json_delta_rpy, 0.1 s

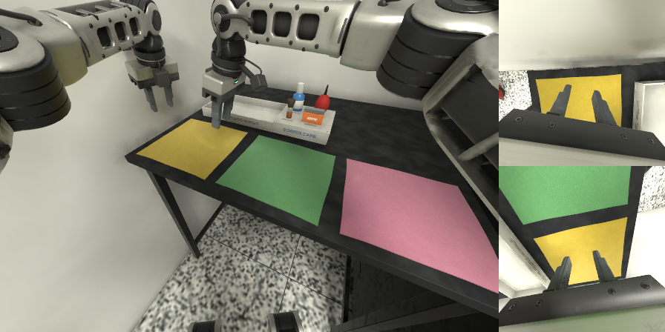R 549 29 907, 12 21 -97, -86 50 0, 41. L 656 210 909, 18 17 -97, 69 -73 0, 40. Base. Head -5 42. Camera 123 -7 1121, 74 -7 -67, -9 -100 0

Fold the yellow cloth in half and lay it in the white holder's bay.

{"right": {"position": {"x": 0.2, "y": 0.8, "z": -9.9}}, "left": {"position": {"x": 0.1, "y": -0.1, "z": -9.9}}}
